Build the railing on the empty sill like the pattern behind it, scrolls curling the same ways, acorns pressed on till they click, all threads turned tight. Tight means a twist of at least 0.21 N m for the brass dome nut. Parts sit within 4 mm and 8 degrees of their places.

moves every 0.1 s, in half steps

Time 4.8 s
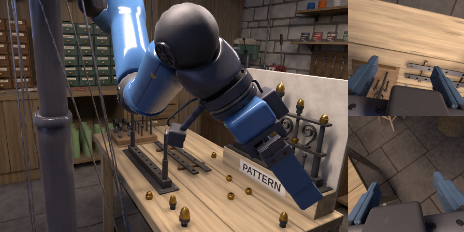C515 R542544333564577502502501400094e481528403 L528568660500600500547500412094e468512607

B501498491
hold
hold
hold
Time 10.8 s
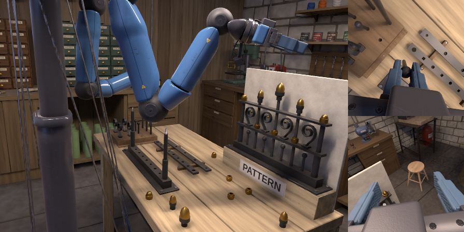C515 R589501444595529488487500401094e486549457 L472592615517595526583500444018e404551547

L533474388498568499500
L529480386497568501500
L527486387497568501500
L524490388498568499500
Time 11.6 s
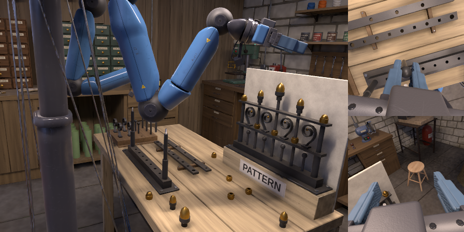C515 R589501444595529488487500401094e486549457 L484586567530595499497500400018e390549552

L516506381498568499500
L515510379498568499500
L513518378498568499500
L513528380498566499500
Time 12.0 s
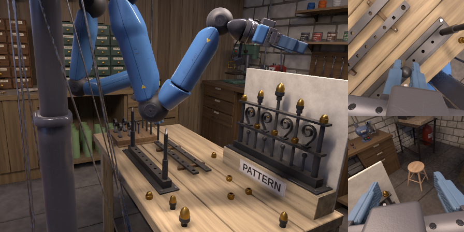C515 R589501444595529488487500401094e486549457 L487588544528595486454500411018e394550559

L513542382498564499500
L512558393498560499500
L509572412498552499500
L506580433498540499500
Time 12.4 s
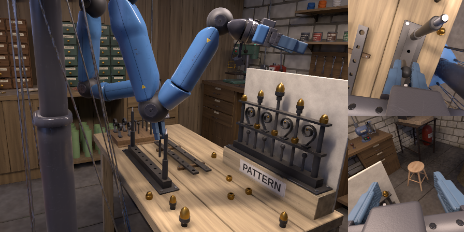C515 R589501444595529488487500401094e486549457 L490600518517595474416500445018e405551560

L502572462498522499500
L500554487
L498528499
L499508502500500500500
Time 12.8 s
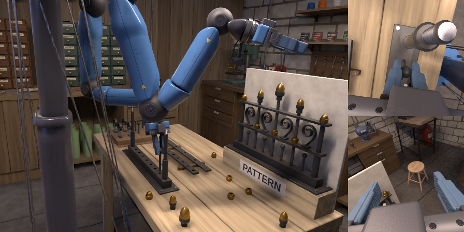C515 R589501444595529488487500401094e487549457 L491612513515595472411500454018e407552559

hold
hold
hold
L500504500
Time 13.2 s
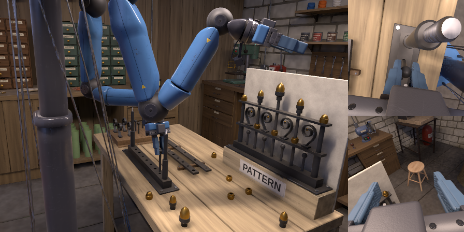C515 R589501444595529488487500401094e486549457 L491612513515595472411500454018e407552559

L500508500
L500510500
L500510500
L500510500
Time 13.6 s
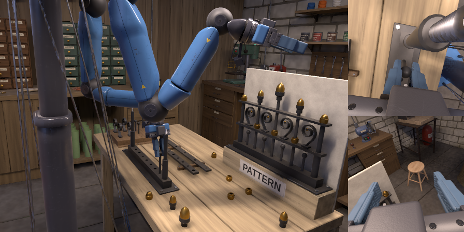C515 R589501444595529488487500401094e486549457 L491615513515595472411500454018e408552559

L500510500
L500510500
L500510500
L500510500
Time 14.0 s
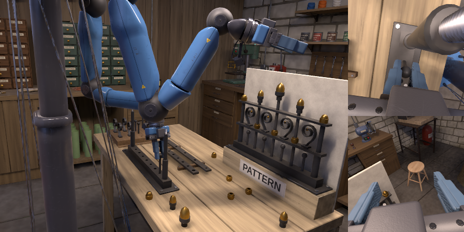C515 R589501444595529488487500401094e486549457 L491617513515595472411500454018e408552559

L500510500
L500510500
L500510500
L500510500
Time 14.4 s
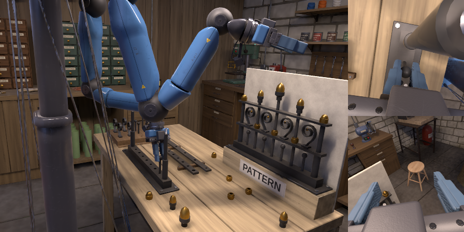C515 R589501444595529488487500401094e486549457 L491620513515595472411500454018e408552559

L500510500
L500510500
L500510500
L500508500
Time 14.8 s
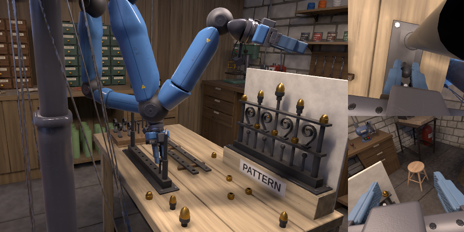C515 R589501444595529488487500401094e486549457 L491622513515595472411500454018e409552559

hold
hold
L500500500
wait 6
R500500500
L500500500500500500524
hold
L499502502
hold
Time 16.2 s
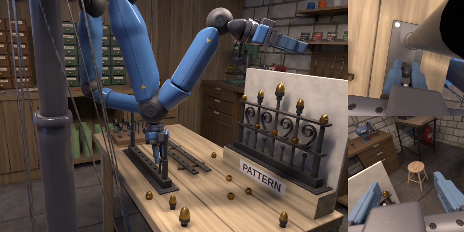C515 R589501444595529488487500401094e486549457 L491622513515595471411500454022e409552558

hold
hold
hold
hold
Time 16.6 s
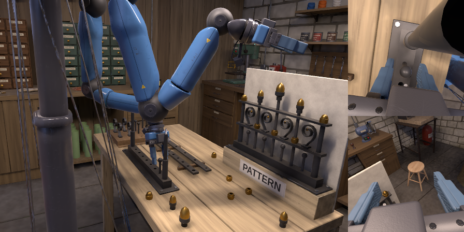C515 R589501444595529488487500401094e486549457 L491622513515595472411500454042e409552559

hold
hold
L500492500
L500468500
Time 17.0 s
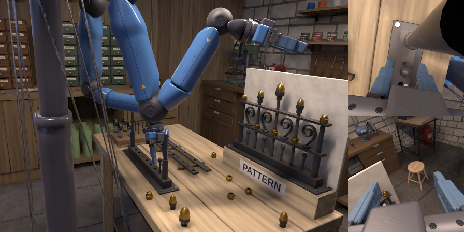C515 R589501444595529488487500401094e486549457 L491621513515595472411500454042e409552559

L501444503500498500500
L501430514502488501500
L500426534502474501500
L497434564504458502500
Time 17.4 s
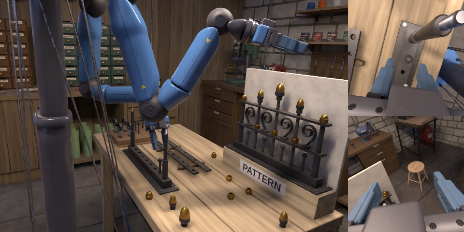C515 R589501444595529488487500401094e486549457 L491606519518595475419500442042e405552560

L493448589505446503500
L485464603506440506500
L478474609506436506500
L473478610504434505500
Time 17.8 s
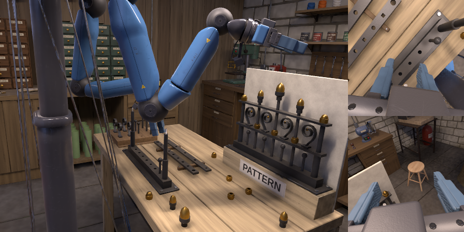C515 R589501444595529488487500401094e486549457 L487598538523596486447500415042e396550560

L469482608503434506500
L468484606503434506500
L466486605503434506500
L464488605503434506500
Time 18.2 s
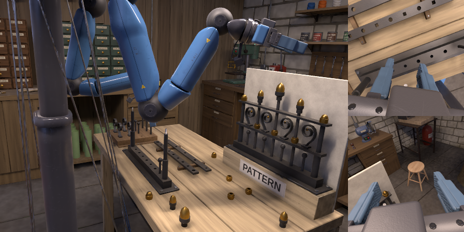C515 R589501444595529488487500401094e486549457 L479594564522598500500500400042e388548554

L465488604503434504500
L462490604502434501500
L462490604502434501500
L462492604502432501500
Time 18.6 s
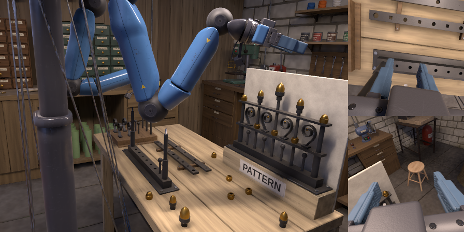C515 R589501444595529488487500401094e486549457 L471591586518598511548501412042e389548545

L463492607503432499500
L462494609503434499500
L461498611504434497500
L459502614506434497500
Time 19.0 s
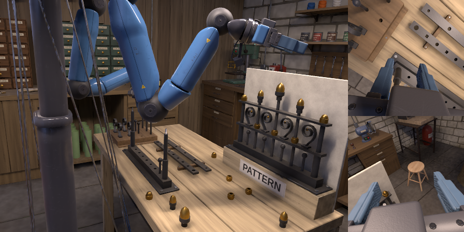C515 R589501444595529488487500401094e486549457 L462590609512597520584500446042e398549542

L460504617508436498500
L462512618508436498500
L465522615508438498500
L470536611510440499500
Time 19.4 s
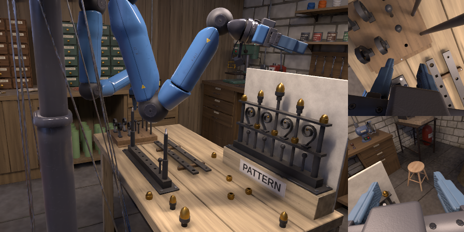C515 R589501444595529488487500401094e486549457 L454594634503596529599500490042e409552549

L475550605509444500500
L483564586506454501500
L490572565504466500500
L494564536503480499500
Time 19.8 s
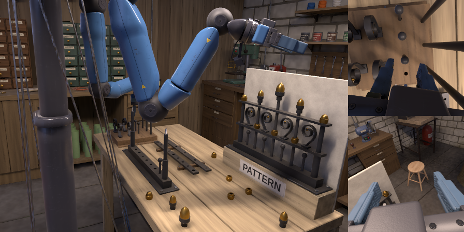C515 R589501445595529488487500401094e486549457 L450608651493595531598500521042e416552561

L499546511
L500524500
hold
hold
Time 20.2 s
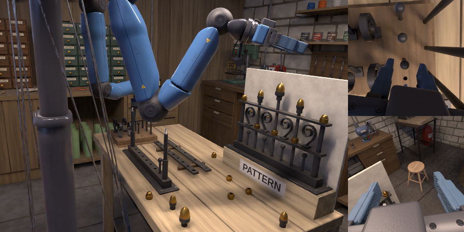C515 R589501444595529488487500401094e486549457 L450612651493595532598500522042e417552562

L500502500
L499508502
L498528504
L498546504
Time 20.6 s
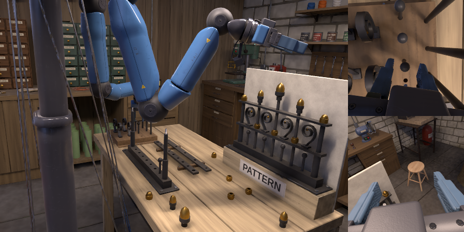C515 R589501444595529488487500401094e486549457 L450617652493595532598500522042e417552563

L499546502
L500534500
L500516500
hold
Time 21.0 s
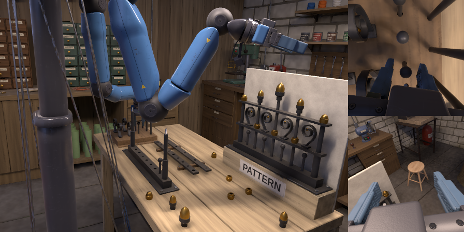C515 R589501444595529488487500401094e486549457 L450623652493595532598500522042e417552564

hold
L500498500500500500460
L500500500500500500460
L500500500500500500460
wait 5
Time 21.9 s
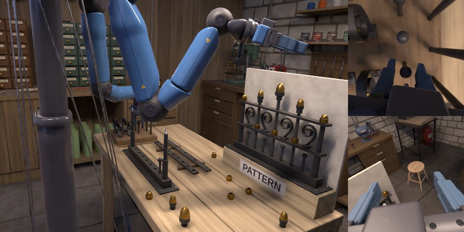C515 R589501444595529488487500401094e486549457 L450623652493595532598500522030e417552564

L500500500500500500463
hold
hold
hold
L500492500
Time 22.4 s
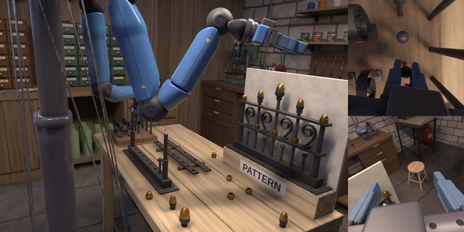C515 R589501444595529488487500401094e486549457 L450623652493595532598500522018e417552564

L500470500
L500446500
L500434491500502500500
L502432476499508502500
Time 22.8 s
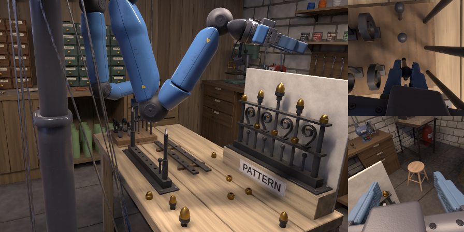C515 R589501445595529488487500401094e486549457 L450611650494595532598500520018e417552562

L506430446497522501500
L513428421494538499500
L518434403491548500500
L522444396491552500500
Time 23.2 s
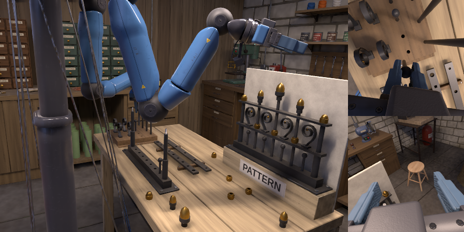C515 R589501444595529488487500401094e486549457 L454596632502596528600500491018e410552551

L529456391490558501500
L536468387490564501500
L538482391492566502500
L542492393494566503500
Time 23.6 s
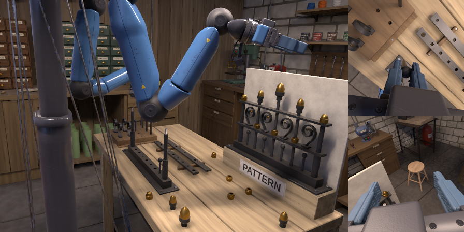C515 R589501444595529488487500401094e486549457 L462590609512597519585500447018e401550543

L542500396495566502500
L540506396498568499500
L538512396499568497500
L534516394500568496500
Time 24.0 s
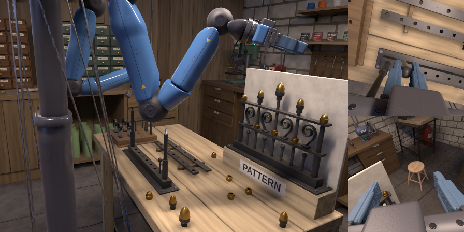C515 R589501444595529488487500401094e486549457 L471591586519598510548500412018e391548543

L531520392501566494500
L528526385502566492500
L525532382500564491500
L521534382499560490500
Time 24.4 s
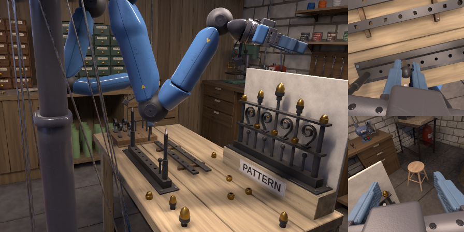C515 R589501444595529488487500401094e486549457 L477597562527596501502500400018e382546552

L516538381498556492500
L511542388497548494500
L508544404498532495500
L505546428497518496500
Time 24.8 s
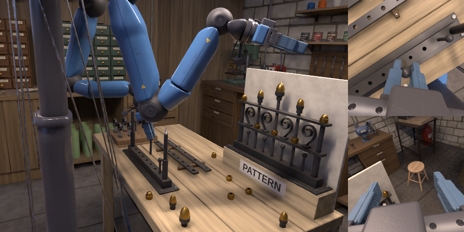C515 R589501444595529488487500401094e486549457 L479605541530595492474501403018e383546563

L504544459498510499500
L501538485
L499522497
hold
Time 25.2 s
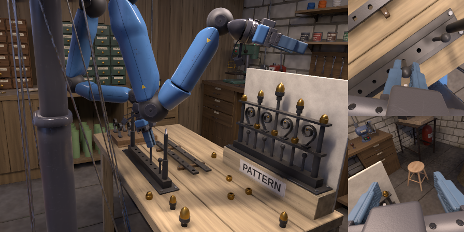C515 R589501444595529488487500401094e486549457 L480612536530595490470500405018e386547565

hold
hold
L500502500
L500506500
L502510501
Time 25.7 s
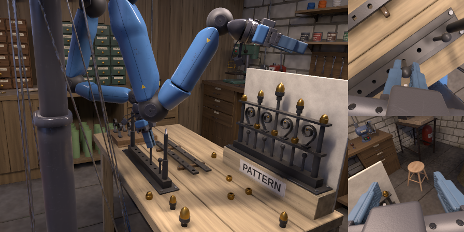C515 R589501444595529488487500401094e486549457 L480613536530595490470500405018e386547565

L502510501
L500510500
L498510499
L500510500
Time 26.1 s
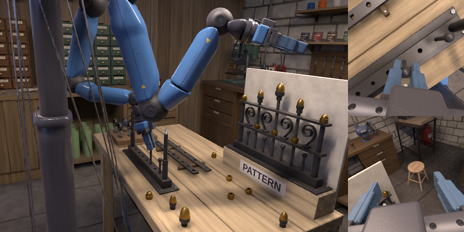C515 R589501444595529488487500401094e486549457 L480616536530595490470500405018e386547565

L500510500
L500510500
L500510500
L500510500
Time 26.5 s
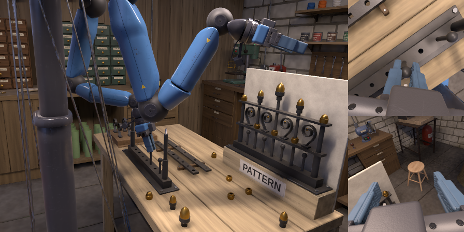C515 R589501444595529488487500401094e486549457 L480618536530595490470500405018e387547565

L499510502
L499510502
L500510500
L500510500
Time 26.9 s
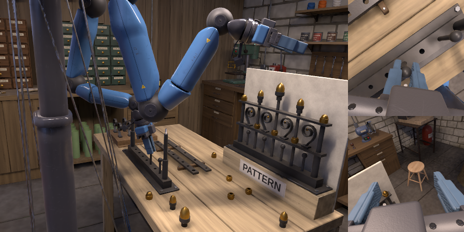C515 R589501444595529488487500401094e486549457 L480621536530595490470500405018e387548565

L500510500
L500510500
hold
hold
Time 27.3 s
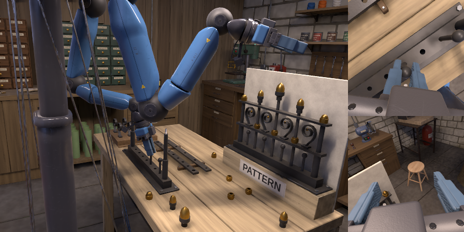C515 R589501444595529488487500401094e486549457 L480622536531595490470500405018e387548564

L498502499500500500524
hold
hold
hold
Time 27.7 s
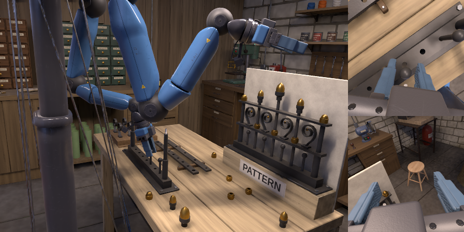C515 R589501444595529488487500401094e486549457 L480622536531595490470500405042e387548565

hold
hold
hold
hold
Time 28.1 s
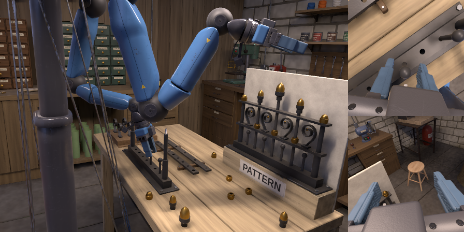C515 R589501444595529488487500401094e486549457 L480622536531595490470500405042e387548565

L499492502
L501468503
L500448509
L494444533
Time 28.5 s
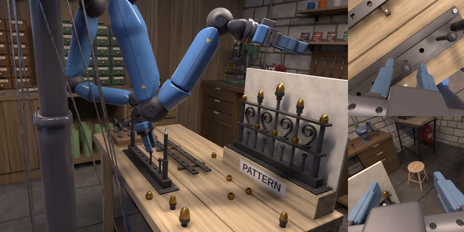C515 R589501444595529488487500401094e486549457 L480616537531595490470500405042e386547564

L490446561501494503500
L485448587502480505500
L483450604503466506500
L481456612504456509500
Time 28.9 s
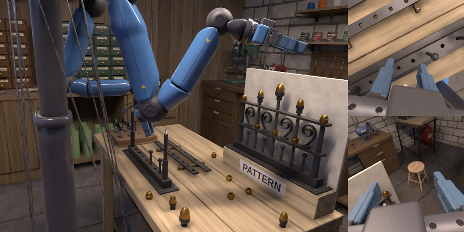C515 R589501444595529488487500401094e486549457 L475603558528596496487500401042e380545556

L481464615502452508500
L479470618501448510500
L477474619501444510500
L477478619501440507500
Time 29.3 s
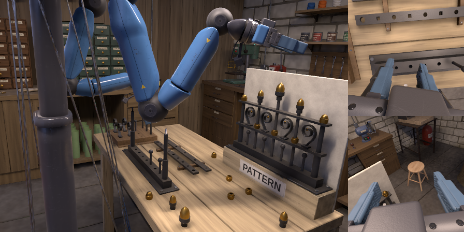C515 R589501444595529488487500401094e486549457 L470597583521598506527500404042e386547544

L478482622502440505500
L475486623503440504500
L473488622502438501500
L473492622503438499500
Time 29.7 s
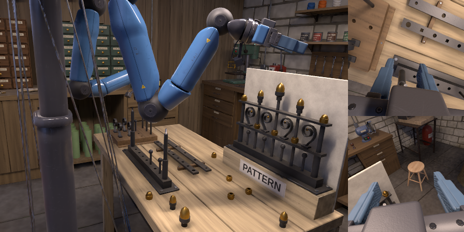C515 R589501444595529488487500401094e486549457 L465594606516598513562500422042e400550543

L471498621505440498500
L469504622506442497500
L465510620507444495500
L462516618509448496500
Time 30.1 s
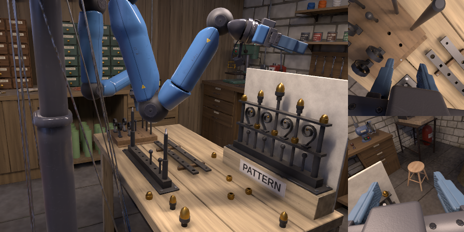C515 R589501444595529488487500401094e486549457 L456595635511597523591500459042e410552551

L459524614510450499500
L458534612510454499500
L458542603508460498500
L463548587507470499500
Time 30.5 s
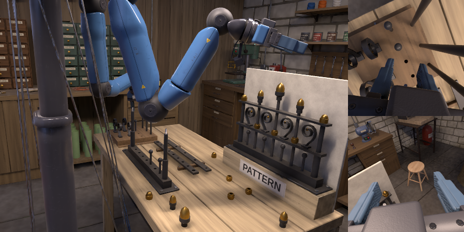C515 R589501444595529488487500401094e486549457 L447603657503595531599500490042e416552563

L470550564504482500500
L485546533502492501500
L497536510
L502520501
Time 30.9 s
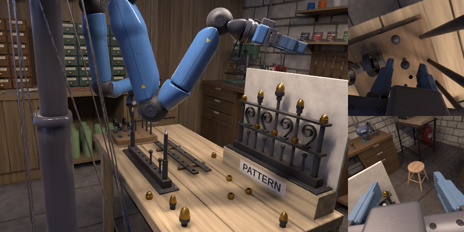C515 R589501445595529488487500401094e486549457 L444612663501595532600500495042e418551569

hold
L500500500
hold
L499508502
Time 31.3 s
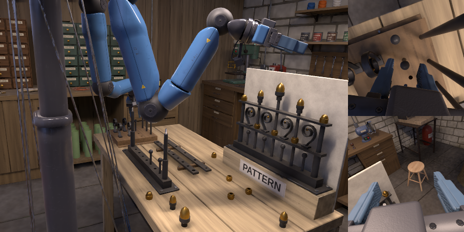C515 R589501444595529488487500401094e486549457 L444613663501595532600500495042e418551569

L499530502
L499546502
L500544500
L502530501
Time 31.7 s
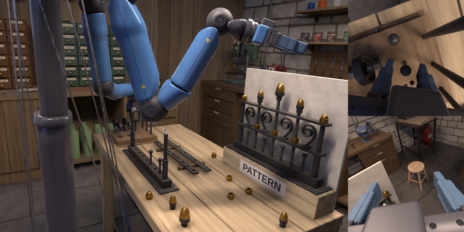C515 R589501444595529488487500401094e486549457 L444621664501595532600500495042e418551570

L500514500
L500504500
hold
hold
L498500499501500498460
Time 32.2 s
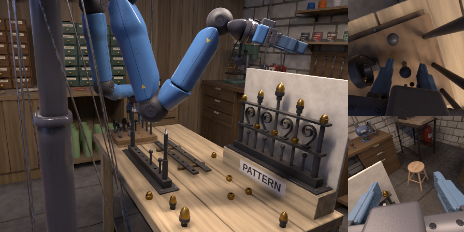C515 R589501444595529488487500401094e486549457 L444623664501595532600500495042e419551571

L498500499501500498460
L500498500500500500460
hold
L500500500500500500473
